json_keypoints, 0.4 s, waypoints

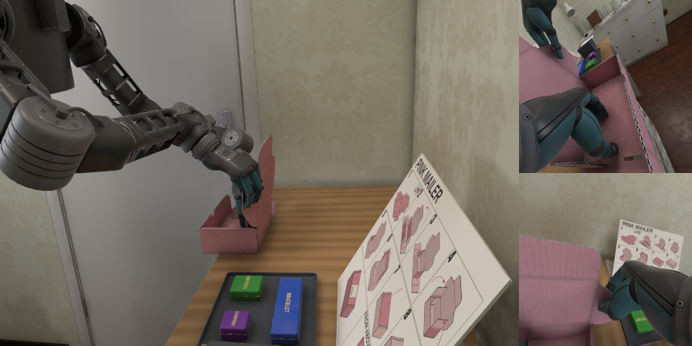R 507 -96 970, 26 21 -94, 80 -59 8, 0, tips 16 38 123, 21 50 124, 6 50 124, -13 48 122. L 474 86 838, 5 0 -100, -11 99 0, 51, tips 15 -14 125, 21 -80 125, 4 -80 125, -12 -80 122. Base. Camera 535 -976 1283, -1 96 -28, 100 -1 -7
{"right": {"points": [476.7, -121.3, 1082.9, 499.3, -89.7, 968.9, 515.4, -101.5, 970.6], "thumb": [15.7, 38.4, 123.2], "index": [20.5, 50.4, 124.4], "middle": [5.6, 49.8, 123.7], "ring": [-12.5, 48.4, 122.2]}, "left": {"points": [468.3, 85.9, 957.4, 470.5, 121.8, 837.5, 478.0, 51.1, 837.6], "thumb": [15.3, -13.8, 124.6], "index": [21.1, -80.1, 125.0], "middle": [4.2, -79.7, 125.3], "ring": [-12.4, -80.1, 121.8]}, "base": [0.0, 0.0, 0.000]}

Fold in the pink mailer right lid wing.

{"right": {"points": [466.9, -104.9, 1084.2, 496.3, -84.9, 969.2, 507.8, -101.1, 971.0], "thumb": [20.7, 71.4, 106.2], "index": [19.4, 30.1, 113.4], "middle": [4.6, 39.8, 118.7], "ring": [-11.3, 43.0, 119.6]}, "left": {"points": [462.6, 89.4, 941.3, 464.4, 123.0, 821.0, 471.4, 54.0, 821.9], "thumb": [14.4, -15.8, 124.6], "index": [20.1, -80.2, 126.1], "middle": [4.1, -79.1, 124.9], "ring": [-12.5, -79.8, 121.8]}, "base": [0.1, 0.0, 0.000]}
